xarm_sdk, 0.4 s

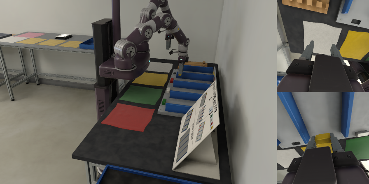R 365 210 951, -1 0 -100, -1 -100 0, 49. L 213 555 1035, 0 1 -100, 0 -100 -1, 58. Base. Camera 483 -1450 1567, -23 87 -44, 96 26 0
right.set_servo_cartesian([364.6, 210.0, 950.6, -180.0, 0.7, -0.4])
right.set_gripper_position(442)
left.set_servo_cartesian([212.8, 555.4, 1034.9, -179.5, 0.0, -0.1])
left.set_gripper_position(528)
base.move(0.0, 0.0, 0.0)

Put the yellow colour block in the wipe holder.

right.set_servo_cartesian([363.6, 212.9, 950.4, -180.2, 0.6, -0.4])
right.set_gripper_position(352)
left.set_servo_cartesian([211.7, 558.6, 1033.4, -179.7, -0.1, -0.1])
base.move(-31.3, 94.1, -0.2)
